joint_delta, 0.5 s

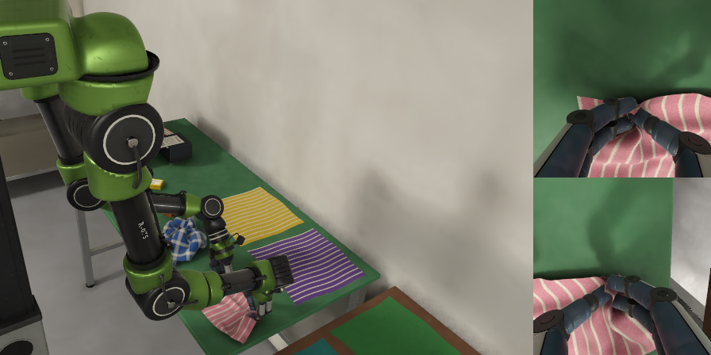R joints -1 4 72 41 -77 79, 478 -143 20, 5 0 -100, 1 -100 0, 0, tips 0 -19 143, 12 -7 143, -12 -6 142. L joints -17 5 71 41 -66 92, 469 36 20, 5 0 -100, 1 -100 0, 0, tips 0 17 143, 12 7 143, -12 6 143. Torso joints 842. Base. Camera -150 -887 1071, 54 66 -52, 80 -59 9

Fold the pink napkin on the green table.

R499522471495484516500t500522490i500487492m500488492 L506522468502479509500t500477489i500514491m500514492 B500500500
